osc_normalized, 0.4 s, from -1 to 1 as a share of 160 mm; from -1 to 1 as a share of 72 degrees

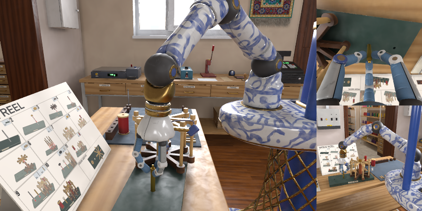R 468 411 92, 7 1 -100, 50 86 4, 14, tips 0 -16 146, 13 7 146, -13 7 146. Base. Camera 419 904 405, 7 -96 -28, -100 -7 0

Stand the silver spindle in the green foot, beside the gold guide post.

[0.007, -0.014, 0.471, 0.000, 0.000, 0.007, 0.61, 0.000, -0.017, 0.002, 0.017, 0.013, 0.002, -0.017, 0.010, 0.002, 0.000, 0.000, 0.000]
